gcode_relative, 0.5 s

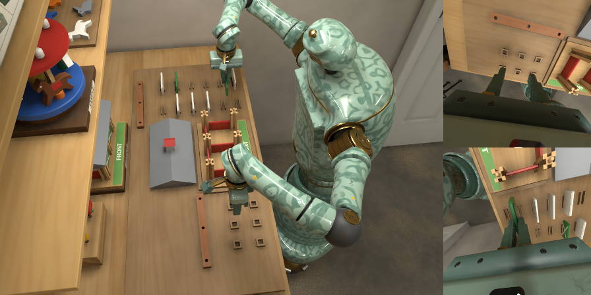R 408 -178 205, 0 0 -100, 100 -1 0, 7. L 441 338 205, 1 0 -100, -1 -100 0, 46. Base. Camera 540 874 1193, -7 -60 -80, -99 11 0

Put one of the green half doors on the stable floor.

T1 G91 G1 X-7.9 Y109.5 Z6.3 A0.0 B0.0 C0.0 S0.0
